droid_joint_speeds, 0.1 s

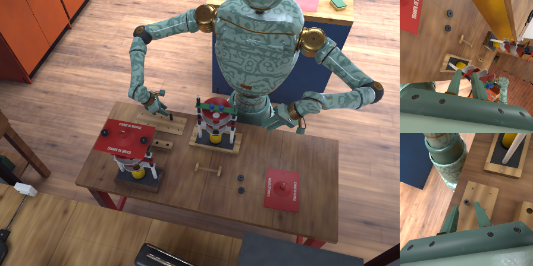R joints 68 67 -82 90 -100 96 -141, 393 -344 92, -33 42 -85, 79 62 0, 36. L joints 64 66 -53 126 114 -71 -87, 445 172 281, 25 -64 -73, 26 -68 69, 24. Torso joints 305. Base. Camera 1258 235 1365, -52 -24 -82, -38 93 -3

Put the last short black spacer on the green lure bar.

[-0.17, -0.08, -0.01, -0.02, 0.02, -0.22, 0.09, 0.67, 0.00, 0.00, 0.00, 0.00, 0.00, 0.00, 0.00, 0.78, 0.000, 0.000, 0.000, 0.00]
